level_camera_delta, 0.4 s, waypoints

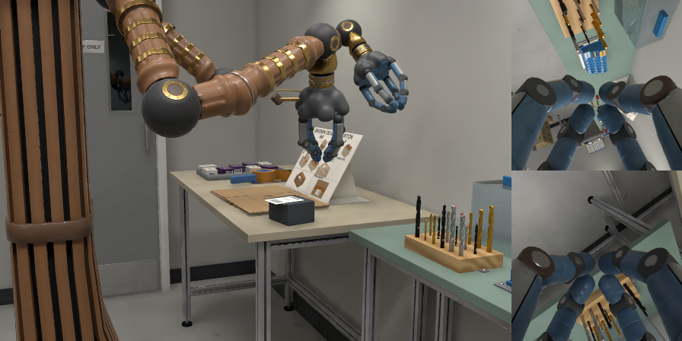R 166 175 1352, 7 94 32, 82 -23 52, 14, tips 0 -17 179, 16 0 178, 0 17 179, -16 0 179. L 406 62 1581, 42 75 -51, 65 14 75, 14, tips 0 17 179, 17 0 179, 0 -17 179, -17 0 179. Base. Camera 467, 0 16 99, 100 0 0

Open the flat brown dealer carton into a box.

R500500501500500500501i501500501m500501500r499500500 L489536505494514511501i500499500m500500500r500499500 B500500500
